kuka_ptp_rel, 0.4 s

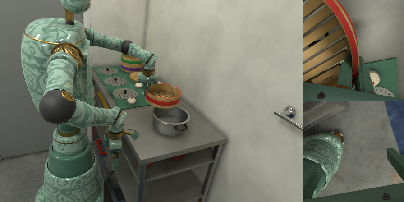R joints 46 91 -83 134 79 -72 71, 239 -381 892, -1 0 -100, 1 -100 0, 110. L joints 80 13 -82 92 115 -116 14, 442 11 1006, 0 0 -100, -98 20 0, 6. Torso joints 392. Base. Camera 186 -1111 1579, 22 85 -47, 98 -20 10

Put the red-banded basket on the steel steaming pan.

R: PTP_REL {A1 -0.01, A2 0.01, A3 -0.01, A4 -0.14, A5 0.05, A6 0.14, A7 -0.21}
L: PTP_REL {A1 0.04, A2 -0.94, A3 -0.09, A4 -1.01, A5 -0.16, A6 0.04, A7 -0.40}
L: GRIP(0.5)
